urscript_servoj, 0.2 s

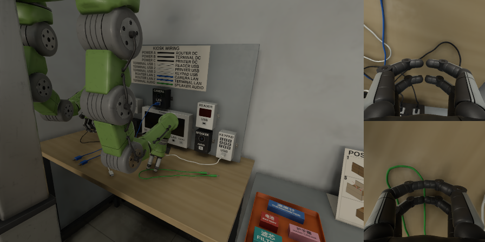R joints -7 -6 9 99 143 139 107, 372 -97 858, -15 24 -96, 86 51 -1, 0, tips 18 -4 131, 18 5 131, -18 6 131, -18 -6 131. L joints 31 -18 55 66 136 127 24, 423 398 922, 4 1 -100, -17 99 0, 3, tips 19 10 131, 18 -9 130, -18 -10 130, -18 9 131. Torso joints 819. Base. Camera -247 -581 1336, 85 46 -28, 49 -87 6
servoj([-0.1201, -0.1111, 0.1575, 1.7294, 2.4907, 2.4215, 1.8716]) # right
rq_move(255) # right
set_thumb([0.018, -0.004, 0.131]) # right
set_index([0.018, 0.005, 0.131]) # right
set_middle([-0.018, 0.006, 0.131]) # right
set_ring([-0.018, -0.006, 0.131]) # right
servoj([0.5402, -0.3098, 0.9686, 1.1597, 2.3694, 2.2196, 0.4186]) # left
rq_move(248) # left
set_thumb([0.019, 0.010, 0.131]) # left
set_index([0.018, -0.009, 0.130]) # left
set_middle([-0.018, -0.010, 0.130]) # left
set_ring([-0.018, 0.009, 0.131]) # left
set_torso([0.819])
set_base([0.000, 0.000, 0.0000])

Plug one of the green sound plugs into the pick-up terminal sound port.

servoj([-0.1717, -0.1027, 0.1338, 1.7314, 2.5530, 2.3538, 1.9733]) # right
set_thumb([0.018, 0.016, 0.112]) # right
set_index([0.018, -0.028, 0.101]) # right
set_middle([-0.018, -0.025, 0.103]) # right
set_ring([-0.018, 0.025, 0.103]) # right
set_index([0.018, -0.009, 0.131]) # left
set_middle([-0.018, -0.009, 0.131]) # left
set_ring([-0.018, 0.010, 0.131]) # left
